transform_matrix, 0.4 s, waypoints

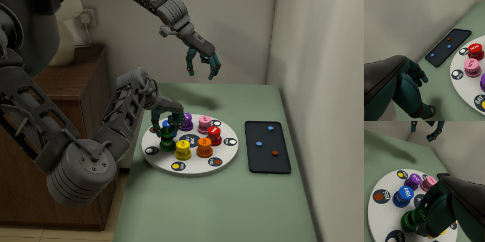R 377 27 82, 0 -1 -100, 77 64 -1, 34, tips 15 20 125, 23 69 125, 6 68 125, -10 42 59. L 470 263 144, 0 0 -100, -96 27 -1, 50, tips 15 -14 124, 24 -80 125, 6 -79 125, -10 -40 66. Base. Camera 493 -952 799, -6 82 -57, 100 7 -1
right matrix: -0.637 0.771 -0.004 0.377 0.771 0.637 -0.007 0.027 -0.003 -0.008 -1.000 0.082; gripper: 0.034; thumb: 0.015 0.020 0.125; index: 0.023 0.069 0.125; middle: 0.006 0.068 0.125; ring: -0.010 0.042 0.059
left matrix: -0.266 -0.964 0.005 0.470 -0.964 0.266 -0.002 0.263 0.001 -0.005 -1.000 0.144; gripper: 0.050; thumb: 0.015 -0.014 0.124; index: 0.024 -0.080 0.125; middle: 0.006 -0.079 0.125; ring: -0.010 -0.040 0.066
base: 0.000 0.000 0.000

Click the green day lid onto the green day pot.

right matrix: -0.647 0.763 -0.004 0.376 0.763 0.647 -0.006 0.029 -0.002 -0.007 -1.000 0.075; gripper: 0.019; thumb: 0.016 0.027 0.124; index: 0.024 0.066 0.125; middle: 0.007 0.064 0.124
left matrix: -0.265 -0.964 0.006 0.470 -0.964 0.265 -0.002 0.262 0.001 -0.006 -1.000 0.144; gripper: 0.051; ring: -0.010 -0.040 0.067
